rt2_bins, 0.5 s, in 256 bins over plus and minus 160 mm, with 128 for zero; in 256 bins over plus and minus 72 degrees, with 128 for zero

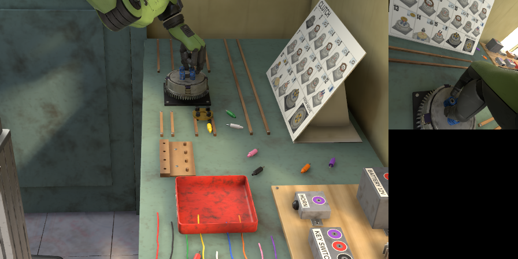R 378 -539 85, 0 1 -100, -53 -85 -1, 12, tips 15 27 124, 15 66 126, 6 44 74, -10 40 66. Base. Camera -1152 -597 814, 85 3 -53, 5 -100 3

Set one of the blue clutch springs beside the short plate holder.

0 128 128 128 128 128 128 255 129 138 125 130 118 125 128 128 126 128 128 126 128 128 128
